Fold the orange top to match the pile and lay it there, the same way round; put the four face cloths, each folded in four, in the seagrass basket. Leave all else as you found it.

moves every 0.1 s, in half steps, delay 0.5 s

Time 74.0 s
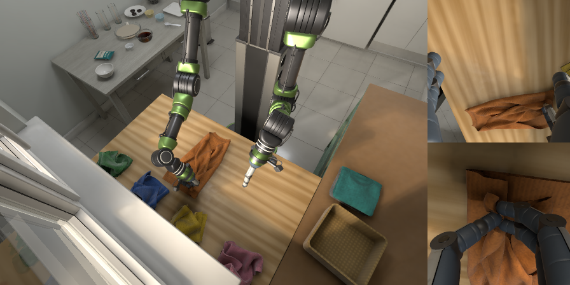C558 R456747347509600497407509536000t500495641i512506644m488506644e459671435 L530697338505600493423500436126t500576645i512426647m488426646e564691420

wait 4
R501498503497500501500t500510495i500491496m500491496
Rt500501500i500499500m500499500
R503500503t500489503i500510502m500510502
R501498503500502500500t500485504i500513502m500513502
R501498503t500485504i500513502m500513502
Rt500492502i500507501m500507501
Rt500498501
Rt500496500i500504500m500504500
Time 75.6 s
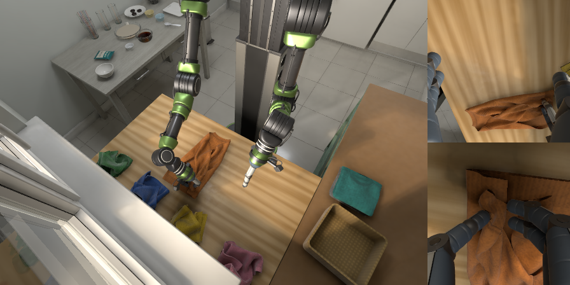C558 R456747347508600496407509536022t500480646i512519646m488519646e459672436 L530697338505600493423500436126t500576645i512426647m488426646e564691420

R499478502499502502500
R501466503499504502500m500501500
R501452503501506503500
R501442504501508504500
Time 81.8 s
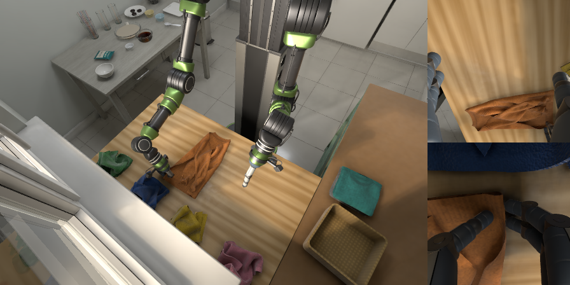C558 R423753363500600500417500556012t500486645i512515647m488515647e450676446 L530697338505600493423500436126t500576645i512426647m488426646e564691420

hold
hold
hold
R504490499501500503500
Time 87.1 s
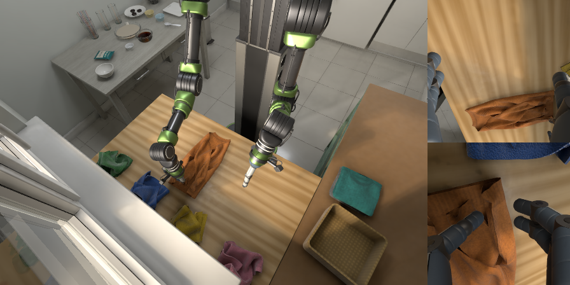C558 R435740357474595519424467557036t500473645i512526647m488526647e461675439 L530697338505600493423500436126t500576645i512426647m488426646e564691420

R515452574487524496500
R516454576487524494500t500499500i500501500m500501500
R519458579489524494500i500501500m500501500
R520462582489522494500t500499500i500501500m500501500
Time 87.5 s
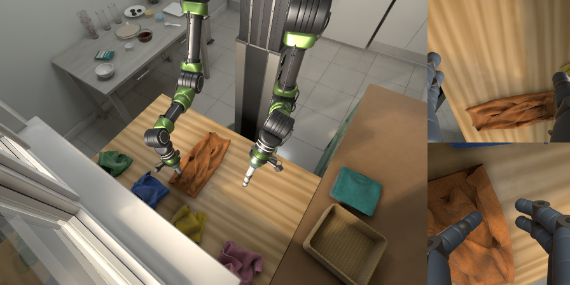C558 R435731364481597515430476567039t500471645i512528647m488527647e461681449 L530697338505600493423500436126t500576645i512426647m488426646e564691420

R522468582487522496500i500501500m500501500
R522472582487524496500t500499500i500501500m500501500
R523478581489524496500
R523482579490524497500
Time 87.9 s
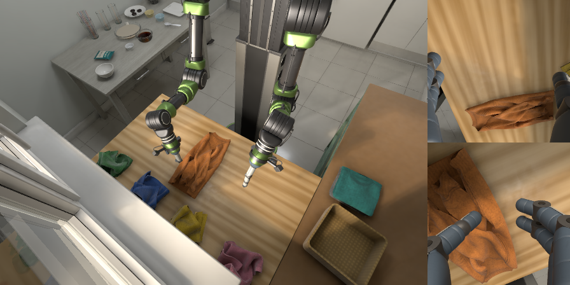C558 R437723375485598509439484577041t500470645i512528647m488528647e465687462 L530697338505600493423500436126t500576645i512426647m488426646e564691420

R527488575492524498500
R531490575494522498500
R534490573496522499500
R537492575498522499500
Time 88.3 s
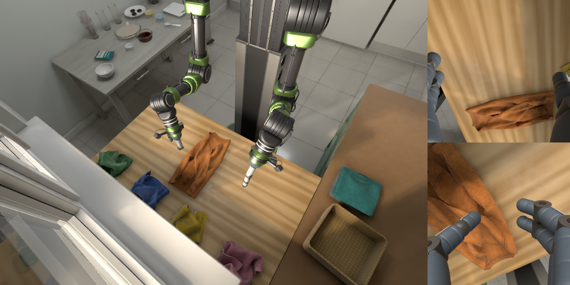C558 R441717388489599503449492586042t500470645i512529647m488529647e470690477 L530697338505600493423500436126t500576645i512426647m488426646e564691420

R540492573498524499500
R540494571496522499500
R537496562496520499500
R531498554496516499500
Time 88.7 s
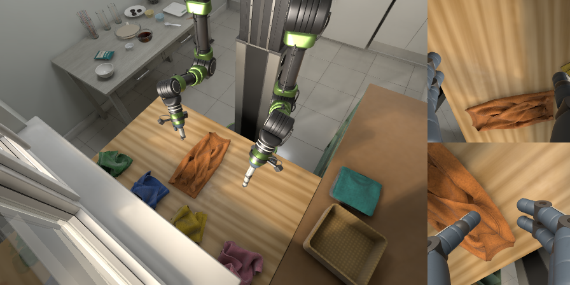C558 R445715401490600499461497592043t500469645i512530647m488529647e476692491 L530697338505600493423500436126t500576645i512426647m488426646e564691420

R527498542499512497500
R520498531499510497500
R511498518
R505500510500502500500
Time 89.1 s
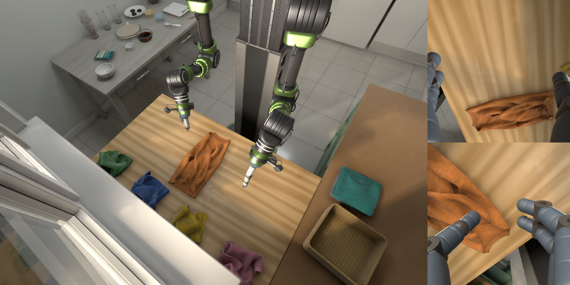C558 R452714413491600499474499596043t500469645i512530647m488529647e481690505 L530697338505600493423500436126t500576645i512426647m488426646e564691420

hold
hold
hold
hold
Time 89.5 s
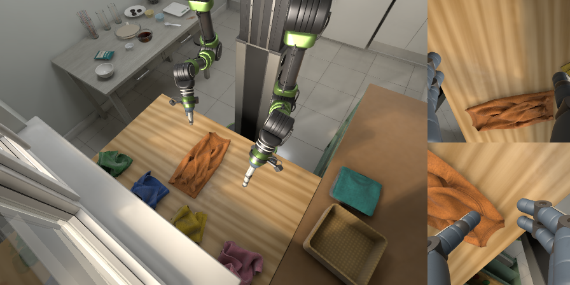C558 R457713420492600498482501598043t500469645i512530647m488529647e484688515 L530697338505600493423500436126t500576645i512426647m488426646e564691420

hold
R502500501
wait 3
R503502503t500503500i500496500m500496500 L500502506t500496500i500504500m500504500
R505504504t500505500i500495500m500495500 L498504512502502501500t500488500i500512500m500512500
R507506504501502498500t500505500i500495500m500495500 L495508517t500488500i500512500m500512500
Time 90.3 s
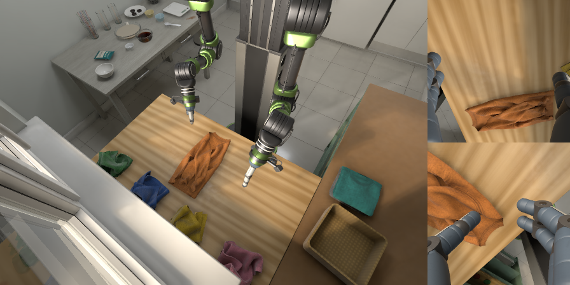C558 R457713421492600498483501598043t500469645i512530647m488529647e484688517 L530697338505600493423500436126t500576645i512426647m488426646e564691420

R509506505t500505500i500495500m500495500 L493508521502504501500t500489500i500511500m500511500
R510508503501502496500t500505500i500495500m500495500 L492510525501504503500t500489500i500511500m500511500
R511508504t500502500i500498500m500498500 L491512529503504503500t500489500i500511500m500511500
R511510504499502496500t500509497i500493498m500493498 L490516532503504503500t500489500i500511500m500511500
R513512504t500504499i500497499m500497499 L490518532504506501500t500489500i500511500m500511500
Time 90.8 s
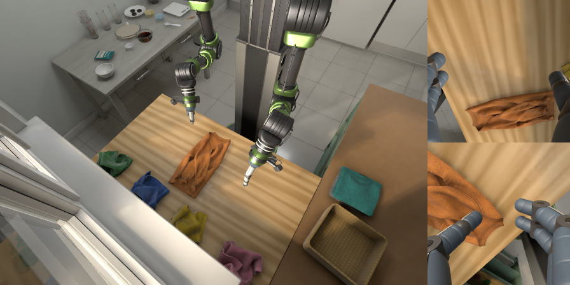C558 R458714421492600498483500598037t500472645i512526647m488526647e484687517 L530698339505600494423500436117t500568646i512434647m488434647e564691420

R515514505499502496500t500509497i500492498m500492498 L489520536504506501500t500489500i500511500m500512500
R515514505501500496500t500500501i500499500m500499500 L488520538505506504500t500489500i500511500m500512500
R515516505502502494500t500497502i500502501m500502501 L485522541505506504500t500489500i500512500m500512500
R515516505502502494500t500495502 L484524543505506504500t500488500i500512500m500512500
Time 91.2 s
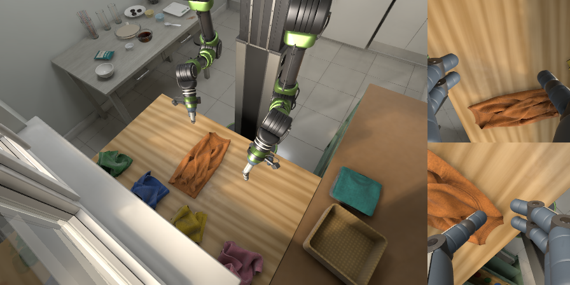C558 R459715422493600499484500599028t500477645i512522647m488522647e484687518 L528700343504600495422500438091t500555646i512447647m488447647e565691423

R518518503500502494500 L483524547505508504500t500488500i500512500m500512500
R518520503500502494500 L482526549505508504500t500488500i500512500m500512500
R518520503500502494500 L482528551505508504500t500491500m500508500
R517522505502502494500 L484528552507508504500t500493498i500506499m500505499
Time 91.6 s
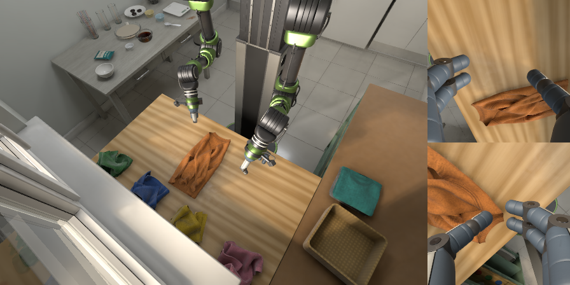C558 R461718422496600499485500599016t500483644i512516645m488516645e484687520 L526703348503600497420500441065t500542646i512459647m488460647e567692428

R517520505502502494500 L482528551507508504500t500496500m500503500
R518522503500502494500 L482528549507508504500t500494499i500504499m500504499
R516522503500502494500 L482530549505508504500t500488496i500510497m500510497
R516522503500502494500 L482530549505508504500t500498500i500501500m500502500
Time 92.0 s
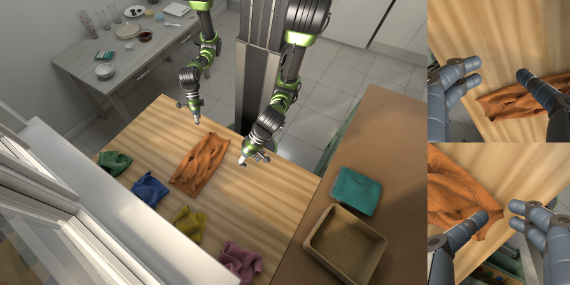C558 R464721422499600499486501599023t500479645i512520646m488519646e484686521 L523707356501600500417501444037t500528646i512473647m488474647e569691434

R514520502500502494500 L482530549505508506500t500492498i500506499m500507499
R514522502502502494500 L482528549506508506500t500505503i500497502m500497502
R514522502502502494500 L482528549507508504500
R514522502502502494500 L482528549507508504500t500506502i500497501
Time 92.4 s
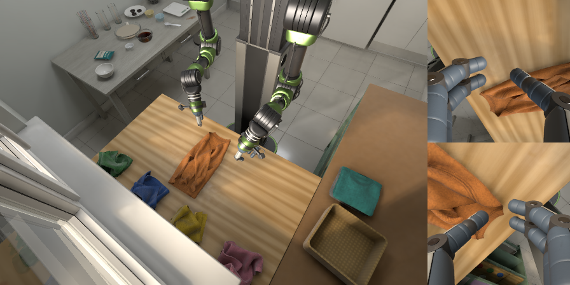C558 R467725423503600500487500599023t500479645i512520646m488520646e484686522 L520712364499600504415501448025t500521645i512478646m488479646e573691440

R514522502500502494500 L481530548505510504500
R512524502500502494500 L482530551503510503500
R512524502500502494500 L481528553504510501500
R512524502502502494500 L480528557504510501500
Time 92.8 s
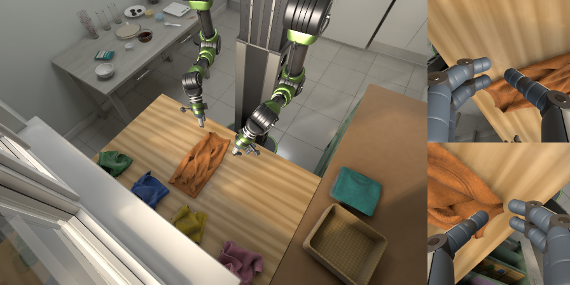C558 R469728423506600501488500599023t500479645i512520646m488520646e483685523 L517717372496600507412500452017t500517645i512482646m488483646e577689446

R512524502 L478526556504510501500
R510522501501502496500 L478528558503510503500
R510524501 L478526556503510503500
R510524501499502497500 L478528556503510503500
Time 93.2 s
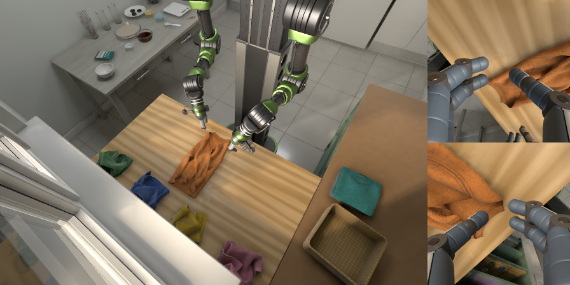C558 R472732423510600501489500599023t500479645i512520646m488520646e483685524 L514722380495599510410500457024t500521646i512480646m488480647e582688449

R510524501499500497500 L479528554504510501500
R510524501 L480530550504510501500
R508524500501500498500 L481532546504510501500
R508526500501502498500 L484534543504510501500
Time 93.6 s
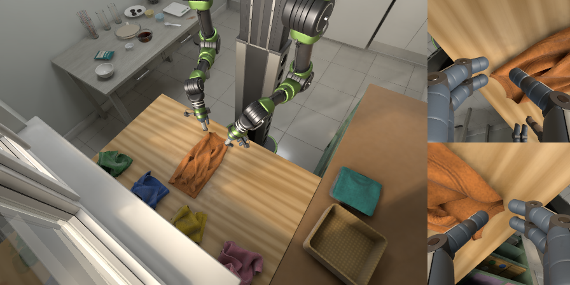C558 R474736423512599502490499600023t500479645i512520646m488520646e483685524 L510727390495599512407500462024t500521646i512480646m488480647e588686451

R508526500 L486534538504510501500
R508524500499502497500 L488534532503508503500
R506522500 L490534526501506503500
R506522500499500497500 L491534520501504503500
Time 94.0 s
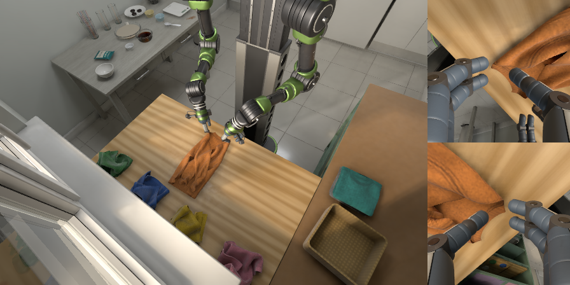C558 R475740423514599501491500600023t500479645i512520646m488520646e482685525 L507732399496599514405500468024t500521646i512480646m488480647e593685450

R506520500501500498500 L493536515
R506518500501500498500 L494536511
R504516499 L495536509
R504516501501500498500 L497534510
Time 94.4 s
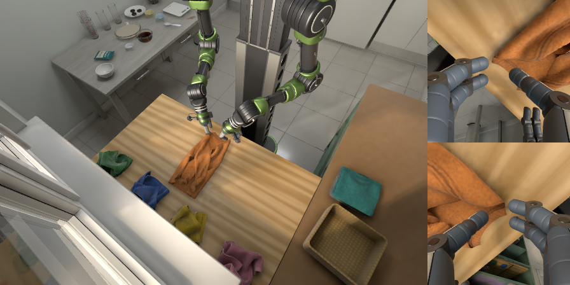C558 R477745423515599501492500600023t500479645i512520646m488520646e482685525 L504737405496599516404500473024t500521646i512480646m488480647e596685448

R502514501 L498532508
R502512501 L498528506
R502510501 L499524504
R502510501 L499520502
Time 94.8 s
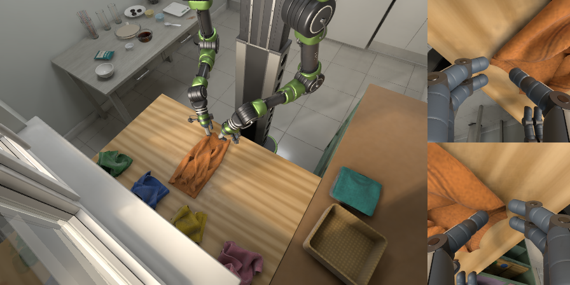C558 R477748423516599501492500600023t500479645i512520646m488520646e482685525 L503744407495598517403500474024t500521646i512480646m488480647e597685446

R502506501 L499514502
hold
hold
hold
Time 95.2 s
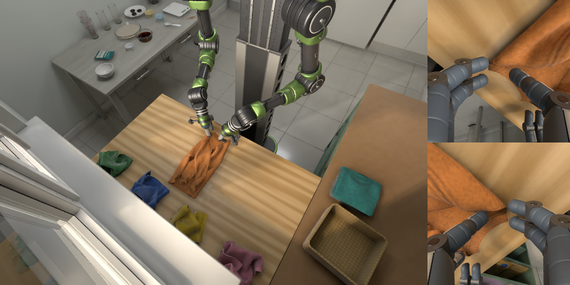C558 R478750423517599502492500600023t500479645i512520646m488520646e482685524 L503749408495598517403500474024t500521646i512480646m488480647e597685445

hold
hold
hold
hold
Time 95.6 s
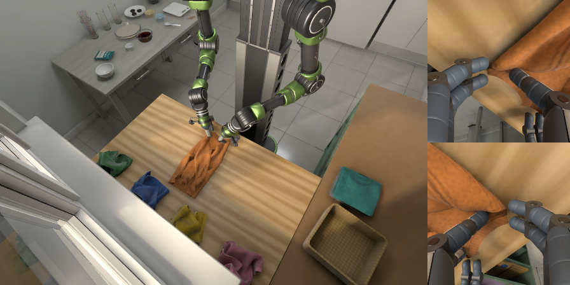C558 R478751423517599502492500600023t500479645i512520646m488520646e481685524 L503751409495598517403500474024t500521646i512480646m488480647e597685445

R500500500
hold
hold
R500498500
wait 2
R500500500
hold
L500502500
R500502500 L499504502
R502504501 L499506502
R502504501 L501506503
R502504501 L501506503
R500506500 L501506503
R502506501 L499508502
R502506501 L499508502
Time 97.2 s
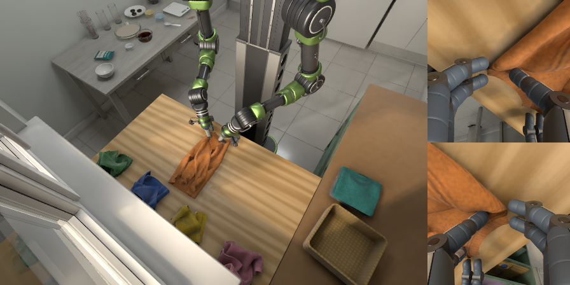C558 R478751423517599502492500600023t500479645i512520646m488520646e481685524 L503751409495598517403500474024t500521646i512480646m488480647e597685445

R502506501
Rt500501500i500499500m500499500 Lt500498500m500502500
R500506500t500502500m500498500 L500506500t500497499m500502499
R501506498t500507498i500495499m500494499 L498506499t500493497i500504499m500506498
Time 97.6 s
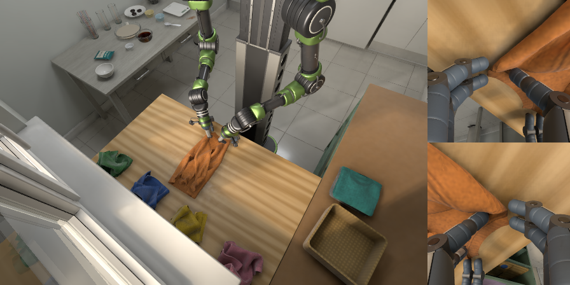C558 R478752423517599502492500600023t500479645i512520646m488520646e481685524 L503753409495598517403500474024t500521646i512480646m488480647e597685445

R501506496t500513495i500490497m500490497 L496504499t500487495i500509498m500510497
R500504494t500518492i500485495m500486495 L494504498t500483493i500514496m500513495
R500502492t500516493i500485496m500487495 L494504498
R500500492t500512495i500488497m500489496 L494502498t500488495i500512496m500511496
R502502494t500505499i500494499m500495499 L494502500t500495499i500506499m500505499
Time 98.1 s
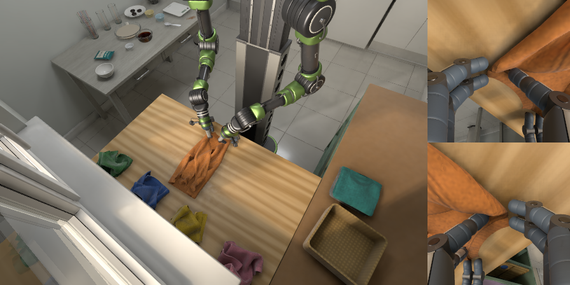C558 R478753423516599502492500600022t500480645i512519646m488519646e481685524 L502753409495599516403499474022t500520646i512479646m488481647e597685445

R501504496t500499502i500498500m500501501 L494502500t500501502i500502501m500500502
R501506496t500499502i500498500m500502501 L496506501t500502502
R502506494t500501500i500496499m500499500 L494506500t500499500i500504499m500502500
R502506494t500504499i500494499m500496499 Lt500495498i500506498m500505498
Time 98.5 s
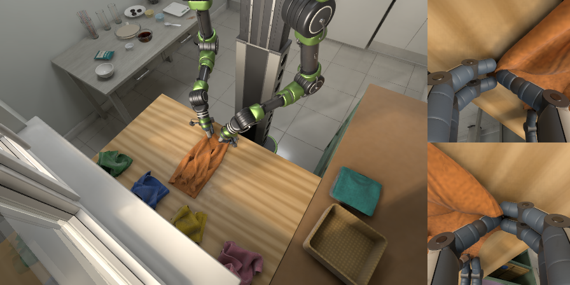C558 R478754422517599502492500600000t500496639i512508642m488506642e481686523 L502753409495598517403500474000t500504639i512490643m488493642e597685444

R502504492t500507497i500492498m500494498 L492504498t500493497i500508498m500506498
Rt500509496i500490497m500493497 L494504498t500491496i500509497m500507497
Rt500511495i500488496m500491497 L494504498t500489494i500511496m500508496
R501506498t500511494m500492496 Li500512496m500508496
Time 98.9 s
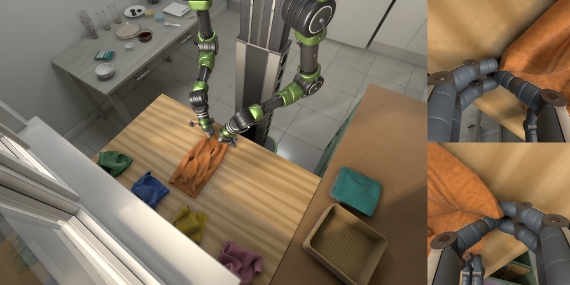C558 R478754421516599502492500600000t500496641i512508644m488506643e481686522 L501753409495598517403500474000t500504641i512490644m488494644e596686444

Ri500488495m500492496
Rt500511494i500487495m500492496
hold
hold
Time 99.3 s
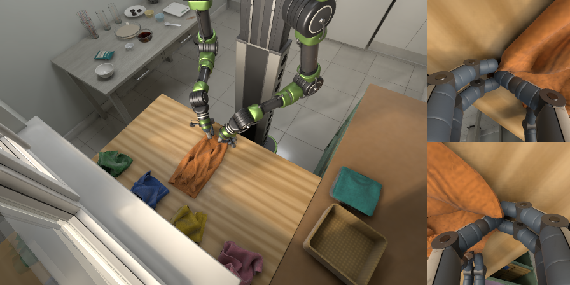C558 R479753420516599502492500600000t500496641i512508644m488504643e480686521 L500753408495599516403500474000t500503641i512490644m488496643e595686443

R495486494497502497500 L495484494
R491466489495502494500 L491466489501500504500
R489450482493502496500 L487448481
R487444481494502498500t500509496i500489496m500493498 L488444479498498506500t500491496i500510497m500506498
R488446479494504500500t500503499i500494498m500498500 L486444477498498506500t500497499i500505499m500501500
R484448478t500501500i500496499m500500501 L486446477498496506500t500500501i500503500m500499501
